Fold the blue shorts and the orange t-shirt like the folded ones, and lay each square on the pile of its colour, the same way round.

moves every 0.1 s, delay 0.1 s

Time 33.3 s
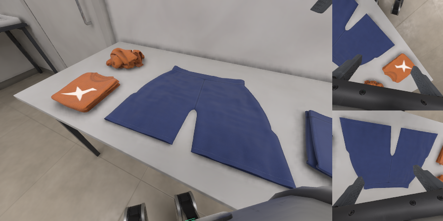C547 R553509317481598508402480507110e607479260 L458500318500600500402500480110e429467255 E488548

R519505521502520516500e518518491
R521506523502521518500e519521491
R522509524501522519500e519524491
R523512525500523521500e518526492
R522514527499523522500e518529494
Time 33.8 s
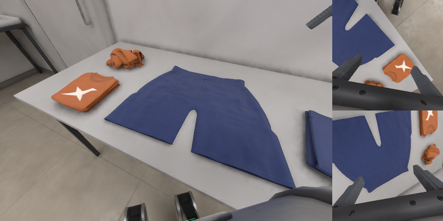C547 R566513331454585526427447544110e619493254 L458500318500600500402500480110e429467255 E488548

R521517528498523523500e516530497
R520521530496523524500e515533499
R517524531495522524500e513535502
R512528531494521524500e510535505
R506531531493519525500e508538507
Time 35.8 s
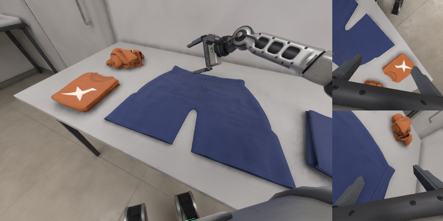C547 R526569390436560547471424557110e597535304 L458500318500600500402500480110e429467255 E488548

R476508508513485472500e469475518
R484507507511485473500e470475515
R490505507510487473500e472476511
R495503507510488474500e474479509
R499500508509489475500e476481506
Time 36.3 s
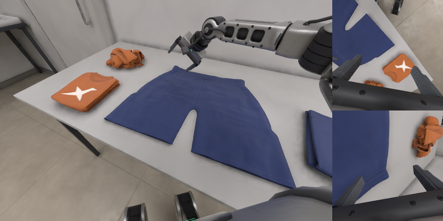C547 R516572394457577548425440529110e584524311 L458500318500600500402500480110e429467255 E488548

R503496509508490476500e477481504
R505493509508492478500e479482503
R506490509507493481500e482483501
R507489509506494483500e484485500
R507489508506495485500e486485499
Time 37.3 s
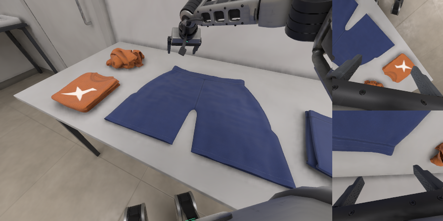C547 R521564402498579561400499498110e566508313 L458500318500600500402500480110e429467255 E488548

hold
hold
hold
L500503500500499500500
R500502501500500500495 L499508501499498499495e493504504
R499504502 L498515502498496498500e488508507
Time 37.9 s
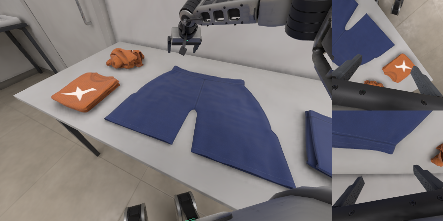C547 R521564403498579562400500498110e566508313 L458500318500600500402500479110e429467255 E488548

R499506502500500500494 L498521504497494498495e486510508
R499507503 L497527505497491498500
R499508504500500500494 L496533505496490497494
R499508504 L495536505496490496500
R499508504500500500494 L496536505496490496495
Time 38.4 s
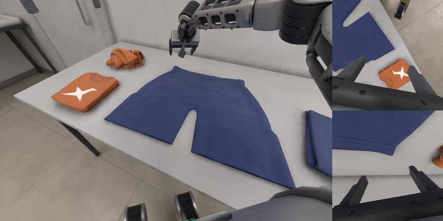C547 R521567404499579562400500498093e564510314 L457513320505600495406503466094e422472260 E488548

R499509504 L496535505495489497500
R499509504500500500494 L496535505495489497494e487516511
R499509504 L496536505496489497500e485519511
R499508504500500500494 L496535505496489497494e484521511
R499508504 L496535505496490496500
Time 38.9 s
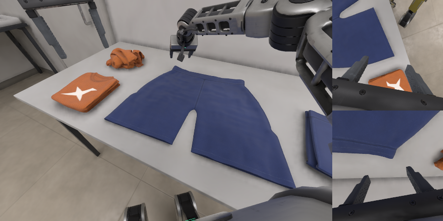C547 R520572406499579562400500498075e561515315 L454535323514598488416505445077e413482267 E488548

R499509504500500500494 L496535505496490496495
R499509504 L495536505496489497500e488522510
R499509504500500500494 L496535506496489497494e488524510
R499509504 L496535505496490496500e491521509
R499508505500500500494 L496535505496490497494
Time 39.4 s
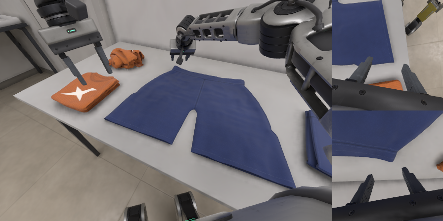C547 R520577409499579561400500498063e559519316 L452555326523596483430505429066e407494272 E488548

R499509504 L496536505496489497500
R499509504500500500494 L496536506496489497495e490526507
R499508504 L495535505496489497500
R499508504500500500496 L496534505496490496496
R500507503 L497529504497491497500
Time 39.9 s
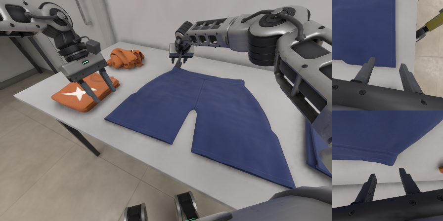C547 R519582411499579561400500498047e555524316 L450575329533593481446502416051e403507276 E488548

R499506503 L497523504497493498500
R499504502 L498516503498495499500
L499510501499497499500
L499504500
R500500500
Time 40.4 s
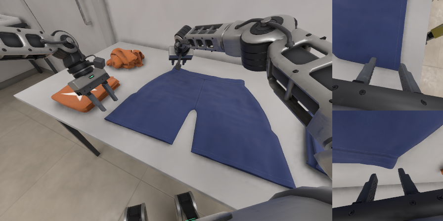C547 R519584412498579561400500498047e554526317 L448585330538591481455500411051e402513277 E488548

hold
hold
R500502500 L501502500
R500505500 L502505500
R500507500 L503507499
R500507500 L503508498
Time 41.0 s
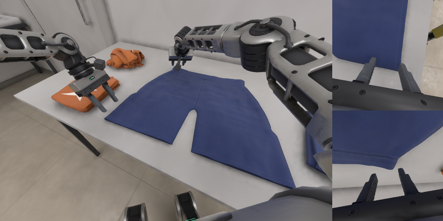C547 R519586412499579561400500498047e553526317 L449586330538591481455500411051e402513278 E488548

R500507499 L503509498
R500508499 L503508499
R500507500500501500500 L503507499
R500505500 L502505499
R500503500 L501503500
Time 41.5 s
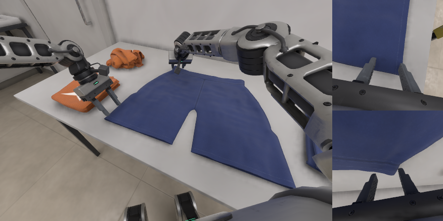C547 R519590412499579561400500498047e553528317 L450590330538591481455500411051e403515278 E488548

L500501500
hold
hold
L500500500
R500502500 L500502500
R500503500 L500503500
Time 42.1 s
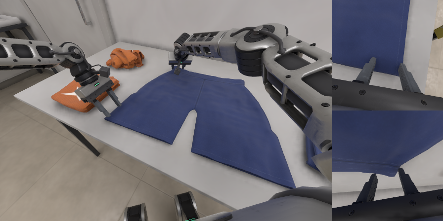C547 R519591412499579561400500499047e552529317 L451591329538591481455500411051e403515278 E488548

R500504500 L500503500
R500503500 L500503500
R500503500
R500503500 L500501501
hold
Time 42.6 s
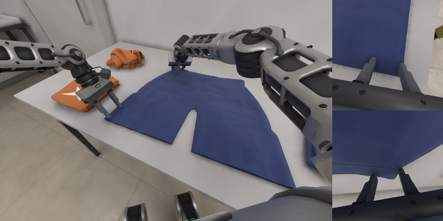C547 R519592412499579561400500499047e552530317 L450593330538591481455500411051e403516279 E488548

L500500500
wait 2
R500501500 L500501500
R500502500
R500503500 L500502500
R500503500 L500503500
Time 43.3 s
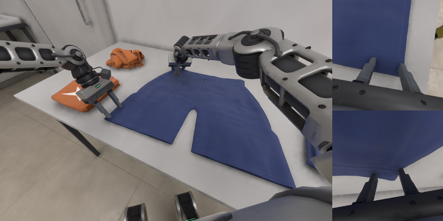C547 R519593412499579561400500499047e552531317 L451593330538591481455500411051e403517279 E488548

R500503500 L500503500
R500503500 L500502500
R500503500
R500503500500500500497 L500502500
R500503500500500500496
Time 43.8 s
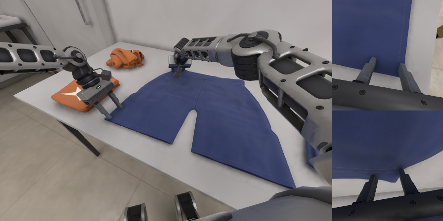C547 R519595412499579561400500499045e551532317 L450594330538591481455500411051e403517279 E488548

R500503500 L500501500500500500497
R500503500500500500503 L500501500500500500509
L500502500
R500503500 L500502500
L500502500
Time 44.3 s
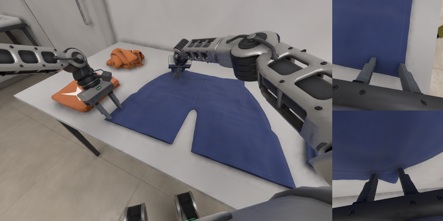C547 R519595412499579562400500499046e551532317 L450595330538591481455500411050e403518279 E488548

R500504499 L500502500
hold
L500502500
hold
hold
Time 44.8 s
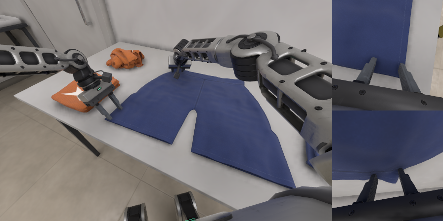C547 R519595412499578562400500499046e551532317 L450596330538591481455500411050e403518279 E488548

hold
R500505500
L500502501
R501504499499500500493 L501502501500500500492
R502505499 L501502502
R503505500500500500494 L501503503500500500494
R504505500 L502503503
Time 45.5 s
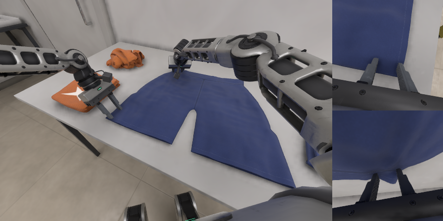C547 R519595412499578562400500499034e551532317 L451596330538591481455500411036e403518280 E488548

R504505500499500500494 L502502503500500500493
R505505500 L502503504
R505506500499500500494 L502503504500500500494
R505506500 L501503503
R505505500499500499494 L501503503500500500493
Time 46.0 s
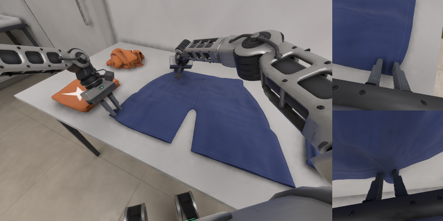C547 R520595412498578562400499498022e553532317 L452596332538591481455500411024e405519281 E488548

R506505500 L501503504
R505505500499500500494 L502503503500500500494
R505505500 L502503503
R505505500499501499496 L501503503500500500496
R506505500 L501504503
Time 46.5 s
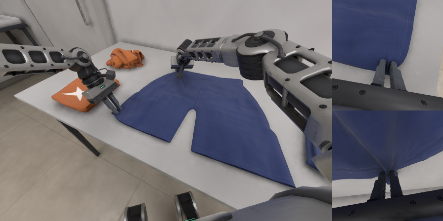C547 R522595412499578562400500498007e555531317 L453596334538591481455501411007e406520282 E488548

R505504501 L501503503
R506504501499500500500 L501503504
L501503503
R504505500
hold
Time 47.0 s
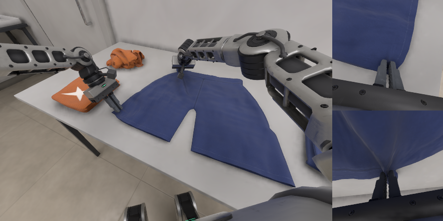C547 R523595412498578562400499498006e556531317 L453596335538590482455501411007e407520283 E488548

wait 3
R503503501 L500502501
R503502501 L501500501
R503498500500500500500 L501496500
R504494500 L501491500
R505489500500500501490 L501486500
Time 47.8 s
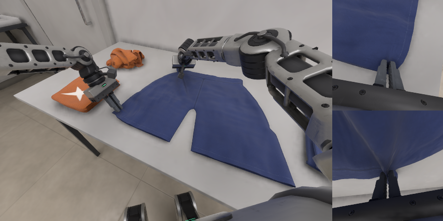C547 R524595412498579562400499498006e556530317 L453595334538591481455501411007e407520282 E488548

R504485500501500501500 L502484499
R506482499501500501500 L504480498
R508481499501500502500 L506477498
R510480499501501502500 L507476498499500501500
R510481498501501502500 L508475498
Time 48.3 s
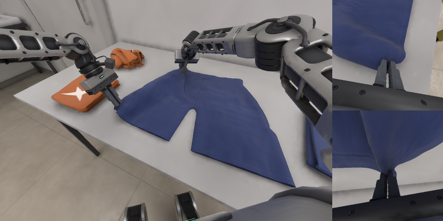C547 R526587411496578563400497498005e562525316 L455585334538591482455501411007e407515281 E488548

R512480497501501502500 L510474497500501501500
R515479496502502503500 L513474496501500502495e507480498
R517480495502503503500 L516474495501500503500
R519482494501503503500 L517474495
R520484494501503503500 L518476495500500502500
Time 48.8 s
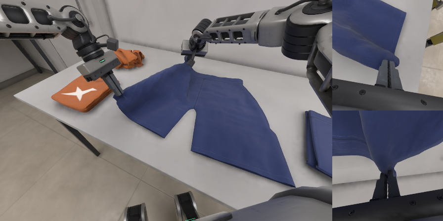C547 R533576409495576565400492501005e572517314 L462571332535592482455500411003e410505280 E488548

R521486494502503503500 L519477495500500502500
R522489493501503503500 L520478494501500502500
R522491493501504504500 L521480493
R523492492501504504500 L523481493500500501500
R524493491501504504500 L525482493500500501500
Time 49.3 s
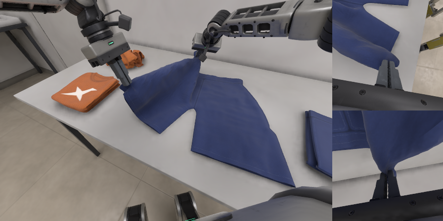C547 R545569405494574567401485508005e587512307 L474557329532593483455499411003e416496279 E488548

R525493491501504504500e525503487 L526484493e516487500
R525495490501504504500 L527486493501500501500
R525497490501504503500 L527489493
R524499491501504503500 L526492493500500501500
R524503491501503504500 L526494493500500501500
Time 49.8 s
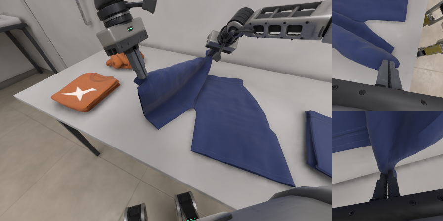C547 R559566399494573569403478514005e600514300 L488550325530594484455499411003e426491280 E488548

R525506491500503504500 L527495494501500501500
R525508491500504504500 L527496494
R524510491500504504500 L527497494501500501500
R523512491500504504500 L527497495e522495501
R522513492500503504500 L527498495500500501500
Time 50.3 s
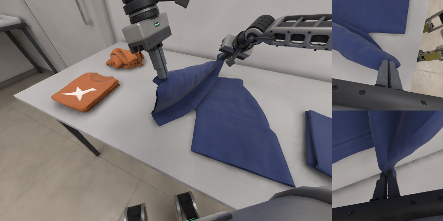C547 R572570394493572569407471521005e609518292 L503547321528595485455499411003e437489281 E488548

R521514492500503504500 L525500495500500501500
R519515493500503504500 L525501495501500501500
R517515494500503504500 L524503495501500501500
R515516494500502504500 L522504496501500501500
R513517495500502504500 L519505497501500501500
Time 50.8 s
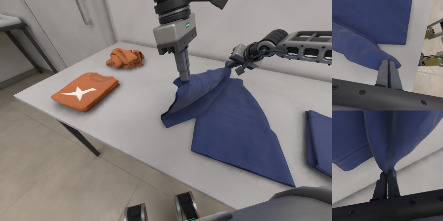C547 R583578390491571570410464526005e615522286 L517548319526596486455499411003e448489282 E488548

R511515497500502503500 L516505498
R508512498500502502500 L513505498
R505510498500502502500 L510504498500500501500
R504507498 L507502499
R503504499500500501500 L504501499
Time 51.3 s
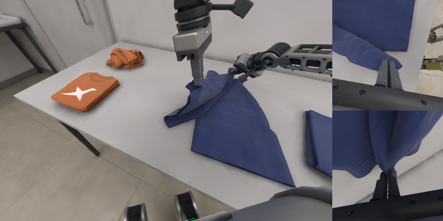C547 R587585388490570570413460528005e616525285 L524550317524596487455499411003e453490282 E488548

L501501500
hold
L500500500
hold
hold
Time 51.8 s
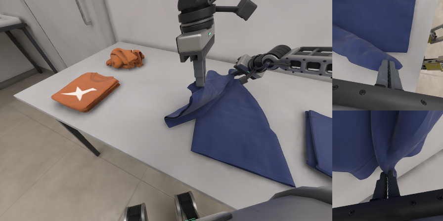C547 R588586388489570570413459528005e616525285 L526551317524596487455499411003e454491283 E488548

hold
hold
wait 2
R500500500500500501500 L502500499
R501501499 L505501497
R503502497500501503500 L509502495
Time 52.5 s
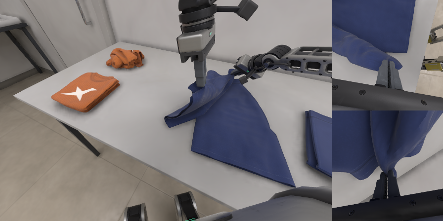C547 R588586388489570570414458528005e616525284 L527551317524596487455499411003e455491282 E488548

R504502496501501504500 L513502493
R505502496501501505500 L515503492501500499500e511497497
R505502496501500506500 L516504491
R504501497501500507500 L515503491
R504501497501501506510 L514503492
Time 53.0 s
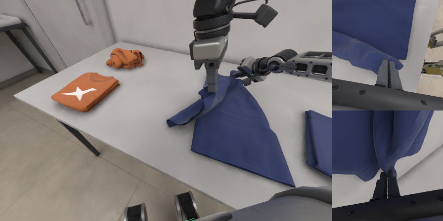C547 R590587386483568571418450528005e618527282 L534553313525596488455500411003e459490281 E488548

R504501498501501505503 L512503494
R503500499501500504507 L509504495
L507504496
R501499499501500500519 L506503497
R501500499500500500500 L505502497
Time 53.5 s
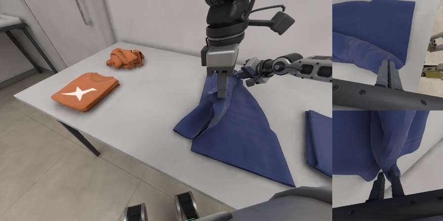C547 R592587385479565573422444528025e620528279 L540555309525596488455500411003e464491281 E488548

R502500499 L504503497
R503499499 L504503498
R505499497500500500503 L504502498e501504502
R508498496 L503502498e499505503
R511498494 L503502498e499504503
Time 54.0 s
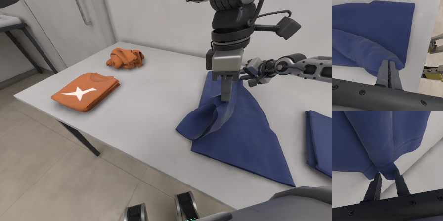C547 R594587384479566573422444528028e621528277 L542556308525596488455500411003e465493281 E488548

R514497492 L503501498e500504503
R515497492 L502501498e500504502
R515497492 L502501499e500503501
R514497493500500500503 L501501500
R510498495
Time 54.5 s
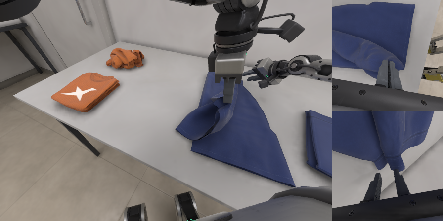C547 R602585380479565573422444528031e624529271 L543557307525596488455500411003e465494283 E488548

R507500497 L500501499
R503500498
L500500500
hold
hold
hold
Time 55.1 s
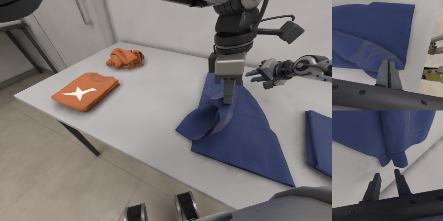C547 R604585379479566573422444528031e624530270 L543557307525596488455500411003e465494282 E488548

hold
R501497499499501499500
R503494497496502497508
R506490492493503495500
R508486488490504493510
R509483485488505492500
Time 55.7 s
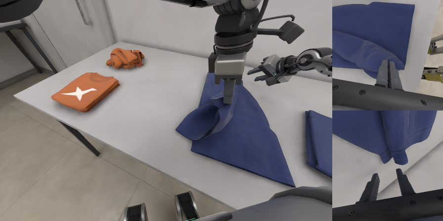C547 R606581375487574566420453537046e625529269 L543557307525596488455500411003e465494283 E488548

R507481483487505491508
R505481481487505490500
R503480481487506491507
R501480481486506491500
R498480480486506493505
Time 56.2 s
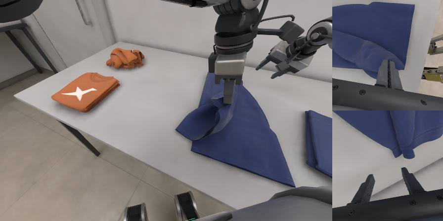C547 R609571366505587549418476552061e625527269 L543557307525596488455500411003e465494283 E488548

R495480479487508498500
R493480477487510503504
R492480475487510506500
R491479474488510507505
R489479471488510506500
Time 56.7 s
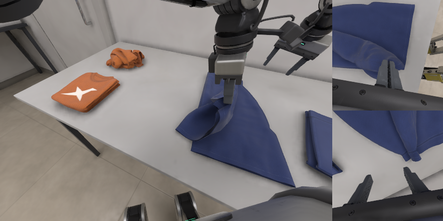C547 R606559353509596525429489569075e623522273 L543557307525596488455500411003e465494282 E488548

R487479470488510506504
R486480471488510506500
R487483473489509505500
R491488480492506503500
R494492487495504502500
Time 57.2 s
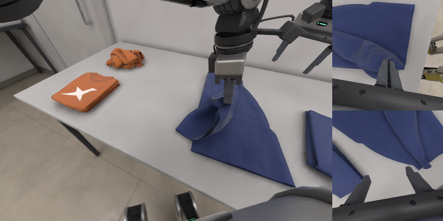C547 R599548337501600502444499583079e622520273 L543557307525596488455500411003e465494283 E488548

hold
hold
R500500500
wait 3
L499500501 B500500499
R501501499 B500500498
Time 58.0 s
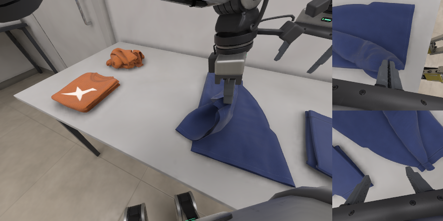C547 R598547336500600500445500584079e622519273 L543557307525596488455500411003e465494282 E488548

R502501498 B500500497
R502500498 L499500500 B500500496
R502499499500501500500 L498500501500499500500 B500500495
R502500499 L497500501 B500500494
R502500499 L497499501500499500500 B500500493
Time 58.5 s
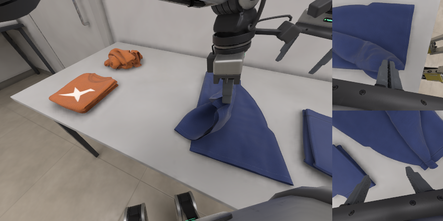C547 R599547335500600500446500584079e623520273 L542557308525596488456500410003e464494283 E488548

R501500499 L497499502 B500500492
R501500499 L496500502500499500500 B500500492
R501500499 L495501502500498500500 B500500491
R501500499 L495500502500498500500 B500500490
R502500498500501500500 L495499502500498500500 B500500489
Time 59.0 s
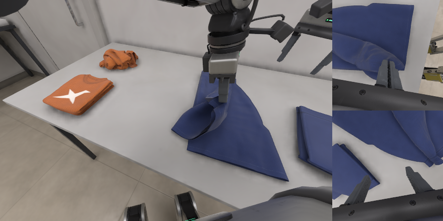C547 R600547334500600500446500584079e623520272 L540557309525596488458500409003e462494283 E488548

R502500498 L494500502500498500500 B500500488
R502500499 L493500502500498500500 B500500487
R502500499 L493500503500498500500 B500500487
L492500503500497500500 B500500486
R501500499 L491500503500497500500 B500500485
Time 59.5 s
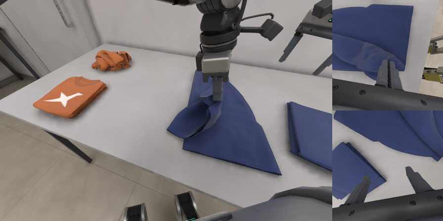C547 R601547334500600500447500585079e623521271 L536557310526596489462500407003e458493283 E488548

R501500498500501500500 L491499503500497500500 B500500485
L491499503500497500500 B500500484
R501500499 L490500503500497500500 B500500483
R502500499 L490500503500497500500 B500500483
L489500503500497500500 B500500482
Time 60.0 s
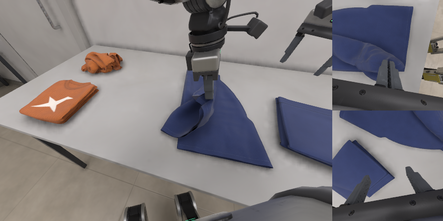C547 R601547333500600500448500585079e623521272 L531557312526596491467500406003e454491283 E488548

R501500499 L489500503500497500500 B500500481
R501500499 L489500503500497500500 B500500481
R501500499 L488500503500496500500 B500500480
R501500499500501500500 L487500503500496500500 B500500479
R501500499 L487500502500496500500 B500500479
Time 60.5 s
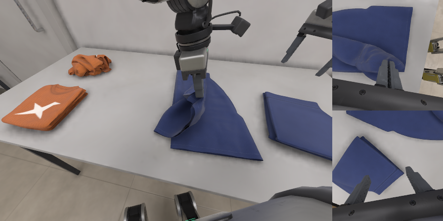C547 R602547332500600500448500585079e624522270 L524557314527596493474500403003e448490282 E488548

R501500499 L487500503500496500500 B500500479
L486500503500496500500 B500500479
R501500500 L486500502500496501500 B500500478
R501500499 L485500502500496501500e490493494 B500500477
R502500499 L485500502500496500500 B500500477
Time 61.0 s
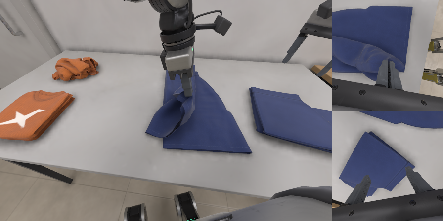C547 R602547332500600500448500586079e624522270 L516557315527596495482500402003e442487281 E488548

L485499502500496500500 B500500477
L485500501500495500500 B500500476
R500500499 L485500501500495500500 B500500476
L485500500500496500500 B500500476
L484500501500496500500 B500500476
